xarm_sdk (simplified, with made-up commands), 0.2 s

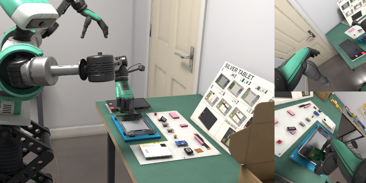R 479 -140 894, 0 10 -99, 4 -99 -10, 25, tips 16 20 106, 16 74 108, 6 45 64, -10 42 58, -22 41 52. L 400 208 1166, 0 0 -100, -100 0 0, 96, tips 15 12 123, 21 -106 124, 4 -106 125, -13 -107 122, -28 -104 102. Base. Camera 83 -1512 1494, 29 90 -33, 96 -29 3
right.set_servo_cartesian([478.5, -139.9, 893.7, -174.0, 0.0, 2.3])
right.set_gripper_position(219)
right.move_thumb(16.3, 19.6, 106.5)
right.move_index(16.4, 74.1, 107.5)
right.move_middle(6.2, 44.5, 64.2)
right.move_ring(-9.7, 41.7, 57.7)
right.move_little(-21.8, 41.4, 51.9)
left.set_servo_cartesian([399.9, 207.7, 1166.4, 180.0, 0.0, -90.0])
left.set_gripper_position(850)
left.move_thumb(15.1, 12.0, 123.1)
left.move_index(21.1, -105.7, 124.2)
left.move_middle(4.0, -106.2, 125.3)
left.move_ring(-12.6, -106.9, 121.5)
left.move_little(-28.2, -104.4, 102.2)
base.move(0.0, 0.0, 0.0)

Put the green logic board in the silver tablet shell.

right.set_servo_cartesian([474.1, -140.0, 879.6, -173.7, 0.3, -0.1])
right.set_gripper_position(85)
right.move_thumb(16.5, 23.3, 105.5)
right.move_index(17.2, 70.8, 106.7)
right.move_middle(6.2, 44.6, 64.2)
right.move_ring(-9.8, 41.5, 58.0)
right.move_little(-21.2, 40.6, 52.4)
left.set_servo_cartesian([400.1, 207.7, 1166.5, 180.0, 0.0, -90.0])
base.move(-0.2, 0.2, 0.0)
